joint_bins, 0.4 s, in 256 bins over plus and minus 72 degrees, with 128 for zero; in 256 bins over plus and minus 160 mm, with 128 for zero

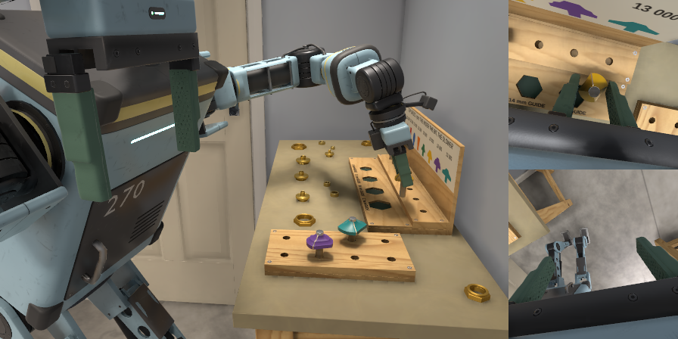R joints 152 59 -80 119 -54 114 -111, 349 -275 301, 1 0 -100, 0 -100 0, 110. L joints 131 59 -99 113 80 -83 70, 530 307 95, 30 8 -95, 26 -96 0, 36. Torso joints 386. Base. Camera 547 -522 396, -37 87 -33, 92 38 -4

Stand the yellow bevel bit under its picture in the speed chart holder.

128 128 128 128 128 128 128 255 128 142 127 117 129 132 104 62 128 128 128 128
